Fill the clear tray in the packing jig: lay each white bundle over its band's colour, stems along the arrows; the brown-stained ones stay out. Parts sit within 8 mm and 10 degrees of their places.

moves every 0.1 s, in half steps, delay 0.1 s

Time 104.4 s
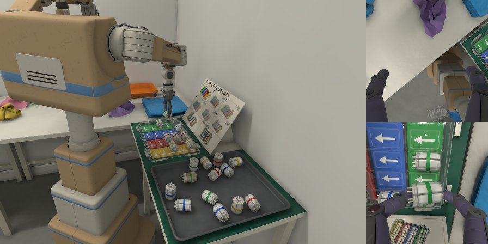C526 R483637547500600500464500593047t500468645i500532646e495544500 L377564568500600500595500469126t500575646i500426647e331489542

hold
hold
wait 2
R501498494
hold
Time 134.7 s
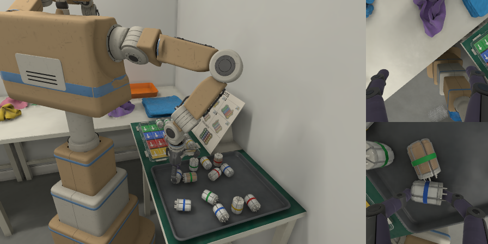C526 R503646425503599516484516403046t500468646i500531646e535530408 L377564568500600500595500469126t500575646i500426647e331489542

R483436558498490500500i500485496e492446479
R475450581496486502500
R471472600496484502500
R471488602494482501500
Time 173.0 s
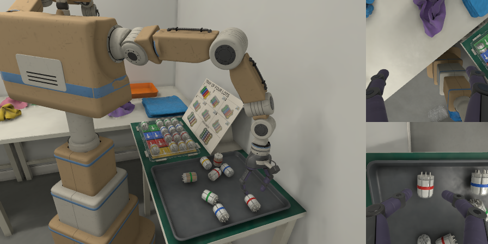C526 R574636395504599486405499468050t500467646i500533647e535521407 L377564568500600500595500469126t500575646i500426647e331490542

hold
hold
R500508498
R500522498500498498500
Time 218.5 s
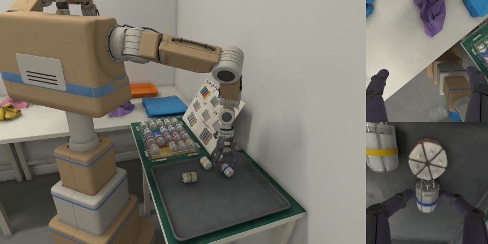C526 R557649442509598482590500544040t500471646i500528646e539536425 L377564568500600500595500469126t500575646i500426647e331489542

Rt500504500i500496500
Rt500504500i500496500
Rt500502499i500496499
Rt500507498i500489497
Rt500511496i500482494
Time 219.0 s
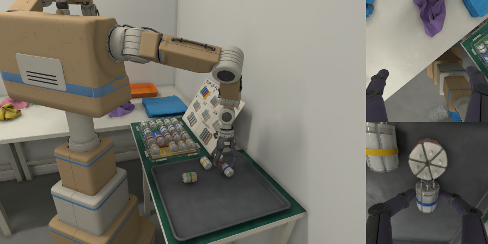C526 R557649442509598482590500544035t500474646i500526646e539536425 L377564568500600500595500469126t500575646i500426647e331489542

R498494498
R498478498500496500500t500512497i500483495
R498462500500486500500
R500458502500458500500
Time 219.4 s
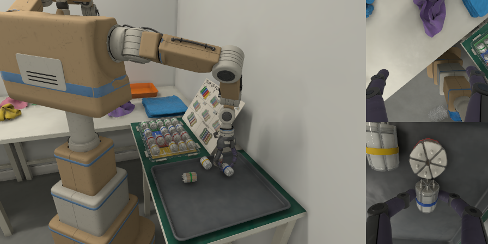C526 R557647442509598482588500547033t500475645i500525646e539534422 L377564568500600500595500469126t500575646i500426647e331489542

R502460504502432500500
R502470504502418502500
R505480506500412502500
R505486506500408502500
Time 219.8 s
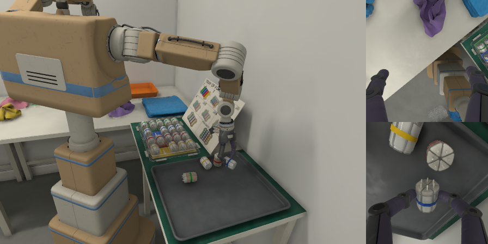C526 R558639444517598491546500589033t500475646i500525646e537530413 L377564568500600500595500469126t500575646i500426647e331489542

R505490506500408502500e488492467
R505492506500408502500e486496469
R505494506500408500500
R505496506500408500500
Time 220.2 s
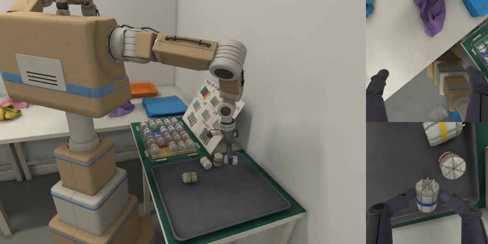C526 R560638446518598503480500598033t500475646i500525646e535529407 L377564568500600500595500469126t500575646i500426647e331489542

R505498506500408502500
R505496507500408502500
R507496505500408500500
R507496505500408500500
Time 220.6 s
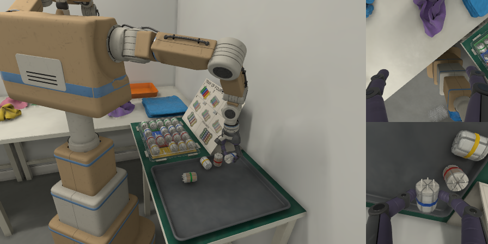C526 R561639447510599513422500562033t500475646i500525646e535528406 L377564568500600500595500469126t500575646i500426647e331490542

R507496507500410500500
R505496507498410500500
R505496507498412500500
R505496506498422500500
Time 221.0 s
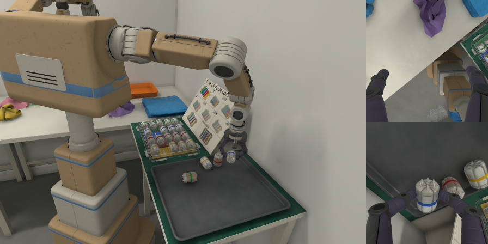C526 R563638449499599516400500500033t500475646i500525646e536528410 L377564568500600500595500469126t500575646i500426647e331490542

R502496504500438498500
R500496504500458498500
R500496502500474498500
R500496500500486500500
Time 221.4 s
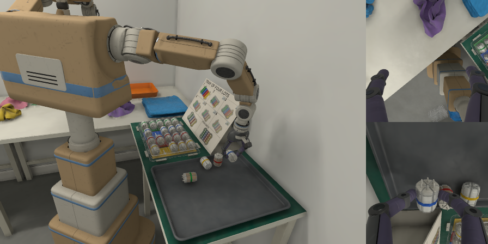C526 R563638450495599515406500467033t500475646i500525646e537529413 L377564568500600500595500469126t500575646i500426647e331490542

hold
hold
R498506498
R498518498
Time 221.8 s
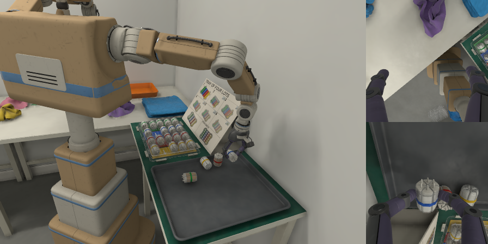C526 R564639450494599514407500463033t500475646i500525646e537530414 L377564568500600500595500469126t500575646i500426647e331490542

R496528496
R496532498
R498530498
R498522498
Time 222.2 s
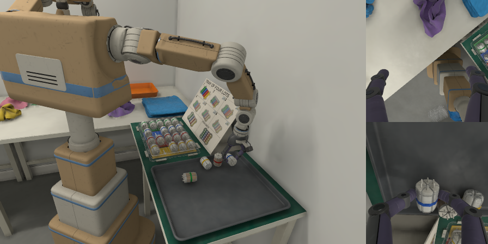C526 R563646450494599514407499464033t500475646i500525646e538533418 L377564568500600500595500469126t500575646i500426647e331490542

R498512498
R498506498
hold
hold
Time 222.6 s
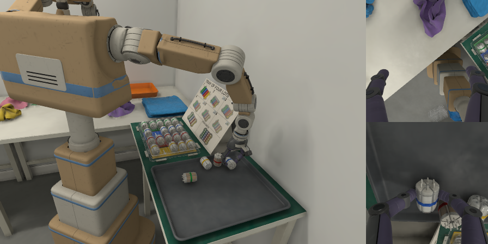C526 R564649450494599514407500464033t500475646i500525646e539535419 L377564568500600500595500469126t500575646i500426647e331490542

hold
Rt500506499i500491498
R498496498t500500499i500499500
Rt500498500i500502500
R498492498t500496500i500504500
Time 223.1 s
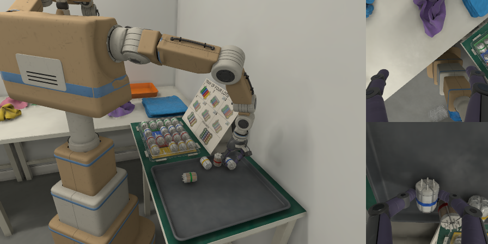C526 R564649450494599514407500464036t500473646i500526646e538535419 L377564568500600500595500469126t500575646i500426647e331490542

R498476498498502500500t500490500i500510500
R498458498498508500500t500485500i500514500
R496448498496532502500t500489500
R496444500493560505500
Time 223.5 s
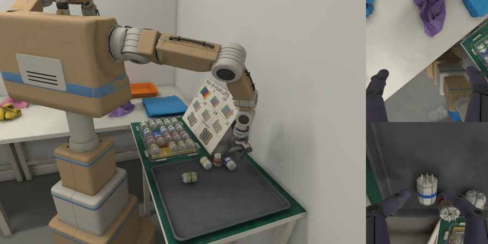C526 R563642450495599513403499474062t500460646i500539647e538531415 L377564568500600500595500469126t500575646i500426647e331490542

R496458502491576507500
R498478502493582511500i500501500
R498490502493588513500
R496494500495586513500
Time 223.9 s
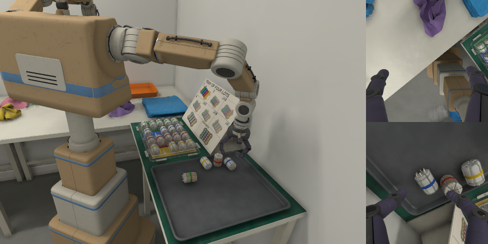C526 R563636450495599510410491542066t500459646i500541646e537529413 L377564568500600500595500469126t500575646i500426647e331490542

R496496500497588512500
R498496498499584512500
R498496500501574510500
R496496500503560508500
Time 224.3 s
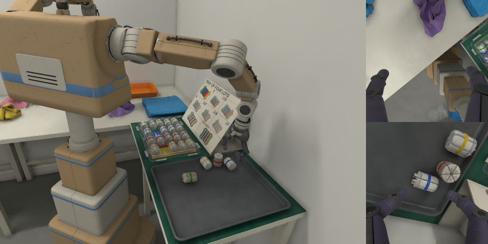C526 R563636451494599513449485585066t500459646i500541646e537529413 L377564568500600500595500469126t500575646i500426647e331490542

R496498498503542506500
R498498498500526504500e498508496 Le508500501
R498496498500512502500
hold
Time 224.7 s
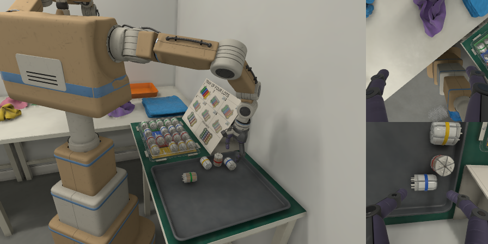C526 R563636451493599515465483592066t500459646i500541646e537530411 L377564568500600500595500469126t500575646i500426647e331490542

hold
hold
R498508498
R498520498502496500500
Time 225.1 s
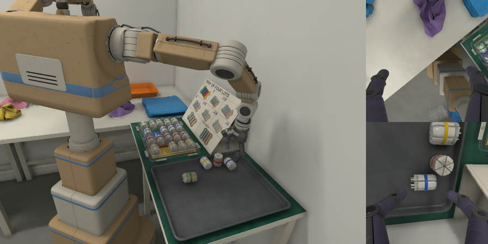C526 R563637451493599515464483592066t500459646i500541646e537530412 L377564568500600500595500469126t500575646i500426647e331490542

R496532498
R496538500
R496536500500500498500
R496528500
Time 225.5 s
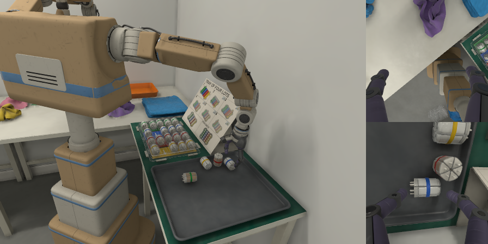C526 R563646451493599516463483591066t500459646i500541646e538533417 L377564568500600500595500469126t500575646i500426647e331490542

R498518498
R498508498
R498502498
hold
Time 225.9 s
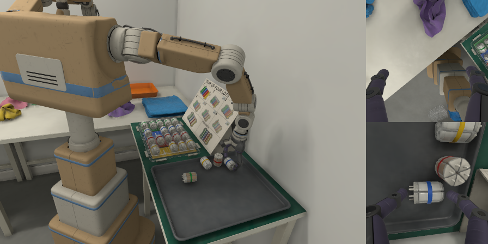C526 R563648451493599516463483591066t500459646i500541646e539534419 L377564568500600500595500469126t500575646i500426647e331489542

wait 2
Rt500505500i500495500
hold
Rt500505500i500495500
Rt500505500i500495500
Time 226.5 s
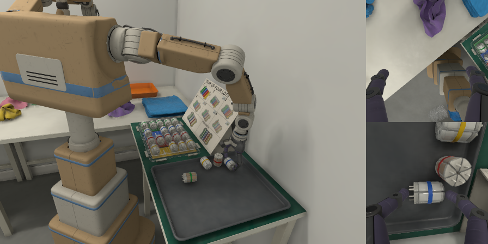C526 R563648451493599516463483591057t500463646i500537646e539534419 L377564568500600500595500469126t500575646i500426647e331490542

Rt500505500i500495500
Rt500505500i500495500
Rt500502500
Rt500505499i500491498
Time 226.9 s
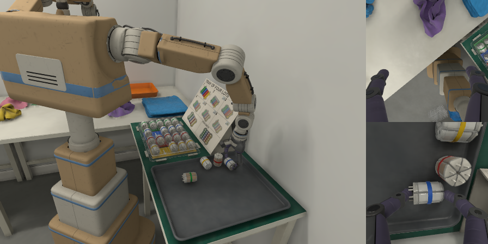C526 R563648451493599516463483591050t500467646i500534647e539534419 L377564568500600500595500469126t500575646i500426647e331490542

Rt500508498i500485497
Rt500509498
R496486498t500510498i500484497
R496470498
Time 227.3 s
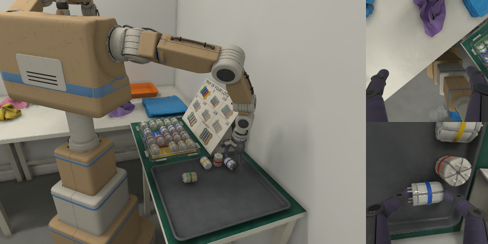C526 R563648451493599516463483591048t500468646i500532646e538534418 L377564568500600500595500469126t500575646i500426647e331490542

R494444501
R489416507
R464410522498500500500
R431432544496500500500
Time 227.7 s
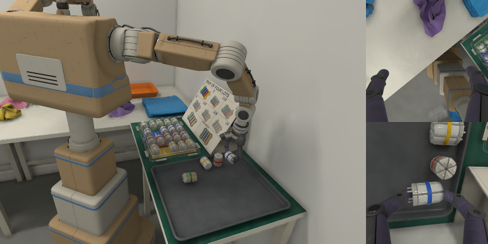C526 R560633453494599516463483591047t500468646i500532646e536528409 L377564568500600500595500469126t500575646i500426647e331490542

R409454565494500499500
R401478570494500499500
R394490573496500498500
R394494573496500500500
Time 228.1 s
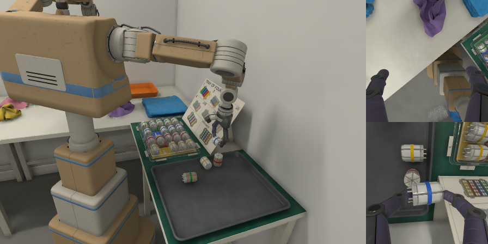C526 R539627468496599512463488592047t500468646i500532646e538529414 L377564568500600500595500469126t500575646i500426647e331490542

R395496570496500500500
R397498570496500498500
R395498570496500498500e506516622
R396496572494500501500
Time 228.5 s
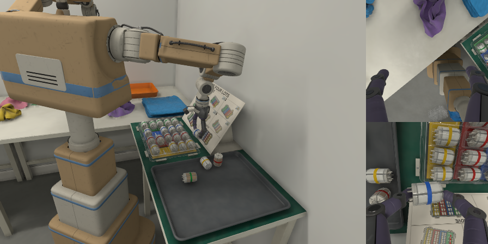C526 R517627484497600508463491592047t500468646i500532646e540533435 L377564568500600500595500469126t500575646i500426647e331489542

R398494572494502499500
R394496573
R393496571496500498500e448512639
R395498570496500498500e431494639
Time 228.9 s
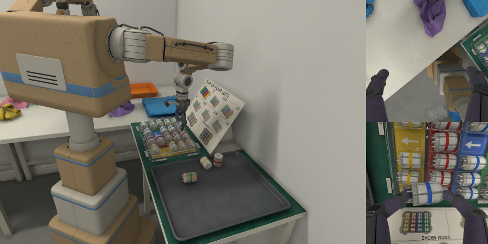C526 R498627498498600505463495593047t500468646i500532646e533536466 L377564568500600500595500469126t500575646i500426647e331489542

R397502568496500498500e418488628
R399508568496500498500e408494613
R410518559e410510589
R434532542498500500500e430522556
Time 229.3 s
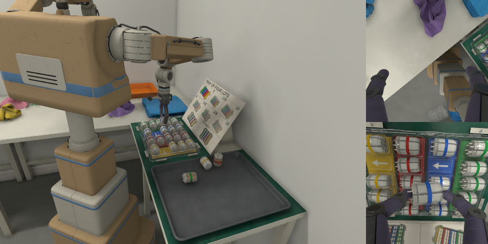C526 R476629513500600501463499593047t500468646i500532646e515535490 L377564568500600500595500469126t500575646i500426647e331489542

R461536525
R485530508
R498518498
hold
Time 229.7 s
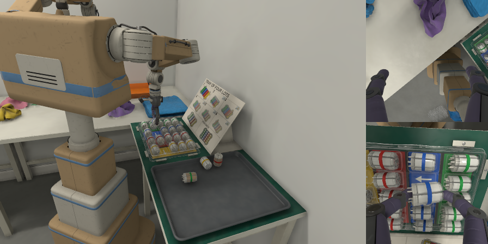C526 R469636518500600499463500593047t500468646i500532646e509540494 L377564568500600500595500469126t500575646i500426647e331489541

hold
R500498498
hold
R500502498
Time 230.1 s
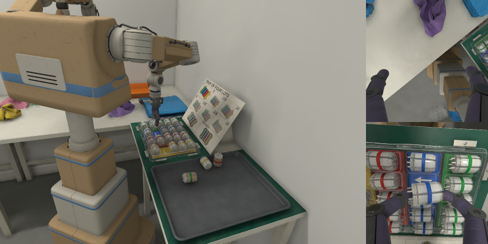C526 R469637518499600500463500593047t500468646i500532646e509540494 L377564568500600500595500469126t500575646i500426647e331489541

R500512498500502498500
R500522498
R500530498
R500532498
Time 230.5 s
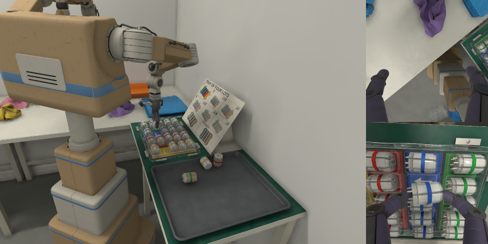C526 R469643518500600499464501593047t500468646i500532646e507544494 L377564568500600500595500469126t500575646i500426647e331489541

R502528496
R500520498
R500512498
R500504498
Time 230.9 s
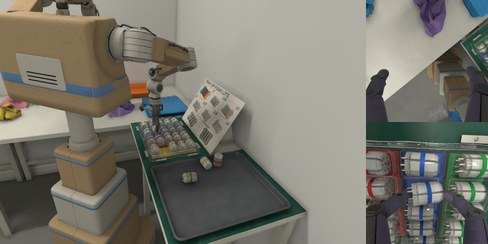C526 R469647518500600500464500593047t500468646i500532646e506547494 L377564568500600500595500469126t500575646i500426647e331489541

hold
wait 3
R502498496
hold
hold
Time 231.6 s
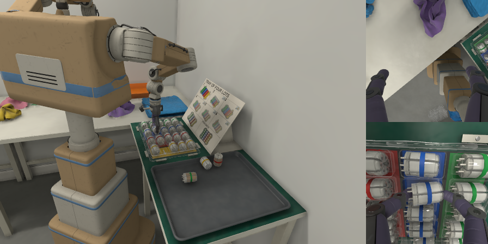C526 R470648518500600500464500593047t500468646i500532646e506547493 L377564568500600500595500469126t500575646i500426647e331489541

hold
R499496494t500505499i500492499
R501496492t500499500i500499500
R503498492t500498500i500502500
R503498492t500496500i500504500
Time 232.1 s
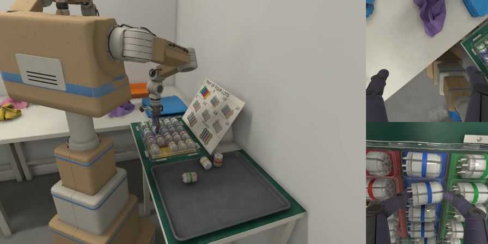C526 R470647517500600500464500593050t500467646i500533647e507547493 L377564568500600500595500469126t500575646i500426647e331489541

R503494492t500492500i500508500
R503490494t500492500
R501476494500498500500t500495500
R507462489498494502500t500499500
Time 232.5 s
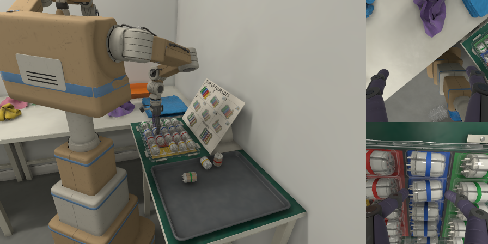C526 R470646516500600500464500593065t500459646i500540647e509546492 L377564568500600500595500469126t500575646i500426647e331489541

R533452468494478505500
R560452443489462507500e562454461
R576468425483450510500e563460451
R585482416479442508500
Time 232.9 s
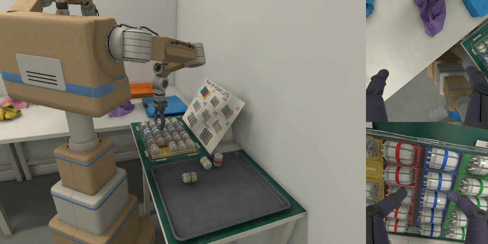C526 R479637507497600495446503584066t500459646i500541647e520538484 L377564568500600500595500469126t500575646i500426647e331489541

R587492416477440507500
R585496416476440505500
R583498416476440503500
R583498416478440501500
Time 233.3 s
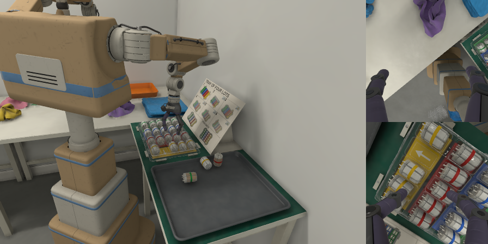C526 R498636489498597477415510551066t500459646i500541647e529534474 L377564568500600500595500469126t500575646i500426647e331489542

R583498416477440497500e512488483
R581498416477438495500e509490487
R581498416479438492500e508496485
R579498416481440490500
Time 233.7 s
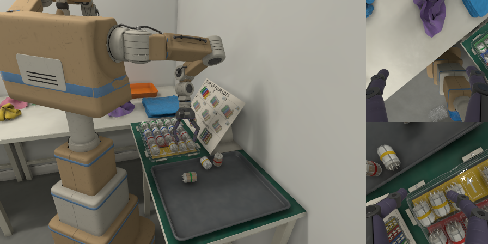C526 R517636470514592464402516505066t500459646i500541647e532533468 L377564568500600500595500469126t500575646i500426647e331489542

R566498428485448490500
R556498441487456491500
R538496459491468493500
R519496476495482494500
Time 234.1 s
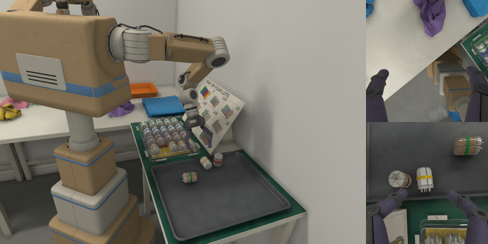C526 R531636456532587462407520468066t500459646i500541647e535533463 L377564568500600500595500469126t500575646i500426647e331489542

R507496487498492496500
hold
hold
hold
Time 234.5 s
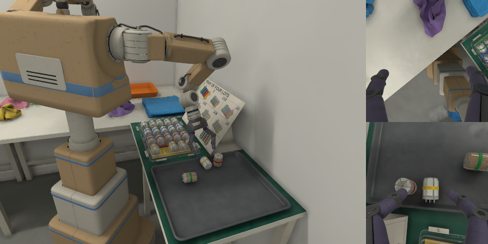C526 R533636454536586463410522463066t500459646i500541647e535534463 L377564568500600500595500469126t500575646i500426647e331489542

hold
hold
R498498500
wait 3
R496508496t500505500i500495500
R496522496
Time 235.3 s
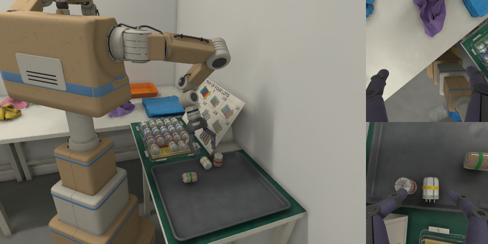C526 R533637454536586463410522463064t500460646i500540647e534535463 L377564568500600500595500469126t500575646i500426647e331489542

R498536496t500505500i500495500e494536501
R499544494t500504500i500495500e495544493
R501540492i500495499e495542491
R502532496502498500500i500497500
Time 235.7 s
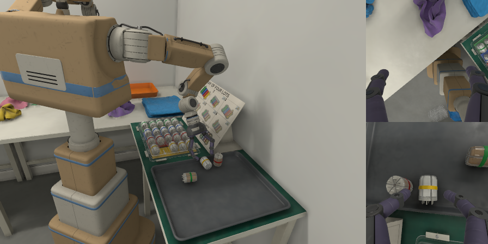C526 R533645453536585463410521463053t500465646i500535647e533543463 L377564568500600500595500469126t500575646i500426647e331489542

R500520496t500504499i500494499
R500510496t500501500i500500501
R498502498i500501500
hold
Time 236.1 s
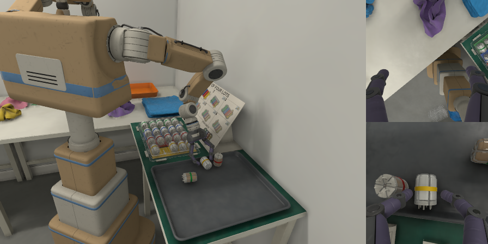C526 R533650452536586463410522462047t500468646i500531647e533545462 L377564568500600500595500469126t500575646i500426647e331489542

hold
hold
Rt500505500i500495500
hold
Rt500505500i500495500
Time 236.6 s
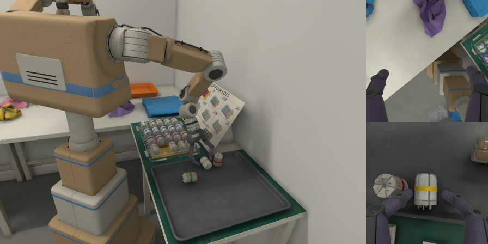C526 R533650453536586464410522462041t500471646i500529646e533545462 L377564568500600500595500469126t500575646i500426647e331489542

Rt500505500i500495500
Rt500505500i500495500
Rt500505500i500495500
Rt500502499i500497499
Rt500506498i500490497
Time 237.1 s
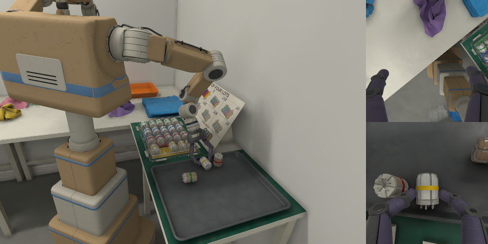C526 R533649453536586464410522462035t500474646i500526647e533545462 L377564568500600500595500469126t500575646i500426647e331489542

Rt500511496i500483494
Rt500512496i500482494
R498494498
R498478498500504500500t500512497i500483495
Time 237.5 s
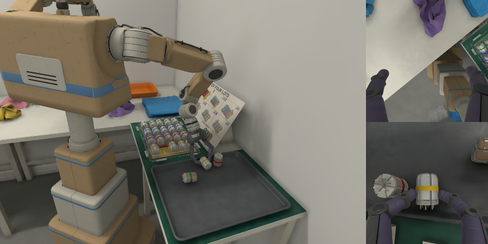C526 R533649452536586464410522462033t500475645i500525646e533545462 L377564568500600500595500469126t500575646i500426647e331489542

R500462498500514500500
R502458498500544502500
R501460494500572504500
R503468492501590506500
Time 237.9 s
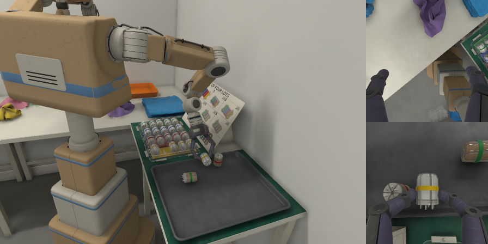C526 R534641451518587453402520499033t500476646i500525646e536539457 L377564568500600500595500469126t500575646i500426647e331489542

R503480490501594508500
R503488490503594508500
R503490490505592506500
R505492487504594504500
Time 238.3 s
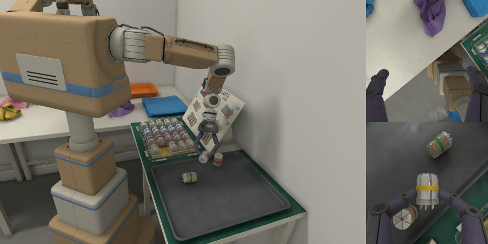C526 R534639450484588455420515558033t500476646i500525646e539537447 L377564568500600500595500469126t500575646i500426647e331489542

R503494488506594503500
R502496486506596501500
R500496484508594501500
R500496484508594499500
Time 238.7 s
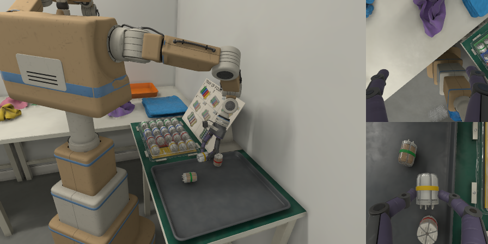C526 R534639448459589480476511597033t500476646i500525646e540536432 L377564568500600500595500469126t500575646i500426647e331489542

R498496484508594499500
R498496484508592497500
R496496484508594497500
R494496485507594495500e469468409 Le508500501
